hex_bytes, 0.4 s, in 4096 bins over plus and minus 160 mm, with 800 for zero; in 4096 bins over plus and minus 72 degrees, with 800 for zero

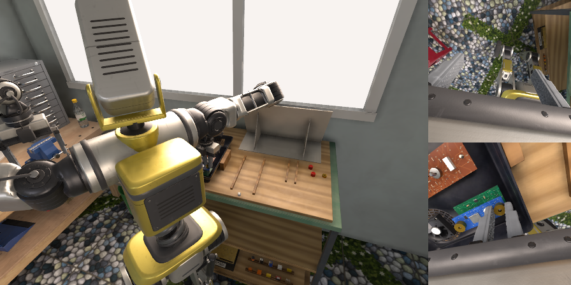R -65 688 847, 0 100 1, 82 0 -57, 18. L -540 398 556, 0 100 0, 80 0 61, 110. Base. Camera 768, -3 56 83, 100 5 0

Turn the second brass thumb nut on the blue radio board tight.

8018017F47FC7F1803B33800800800800800800000800800800
